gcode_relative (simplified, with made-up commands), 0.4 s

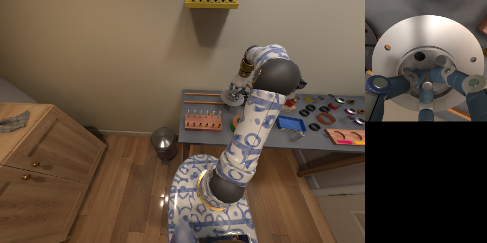R 557 -202 134, 2 0 -100, 7 100 0, 7, tips 0 -10 146, 11 6 146, -10 6 146. Base. Camera 11 147 672, 56 -3 -83, -5 -100 0

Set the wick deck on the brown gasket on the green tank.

G91 G1 X-99.1 Y-32.0 Z-5.2 A-0.2 B0.2 C-7.0 S13.8
